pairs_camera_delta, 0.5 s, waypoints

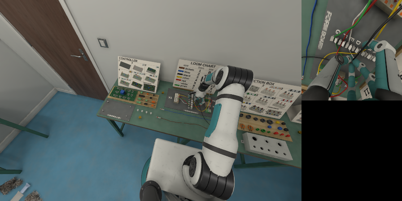R 419 -10 1022, 0 56 83, 65 -63 42, 9, tips 0 -9 147, 53 -17 146, 6 8 147, -11 15 147, -53 -17 146. Base. Camera 1760, 0 -55 -83

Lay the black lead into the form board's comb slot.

position x=+1 y=+2 z=+3 rotation rx=+0.3 ry=+0.1 rz=+0.0 grip=-1 thumb thumb_x=+0 thumb_y=+1 thumb_z=+0 index index_x=+0 index_y=+0 index_z=+0 middle middle_x=-1 middle_y=-1 middle_z=+0 ring ring_x=+0 ring_y=+0 ring_z=+0 little little_x=+0 little_y=+0 little_z=+0 | base forward=+0 left=+0 turn_left=+0.0
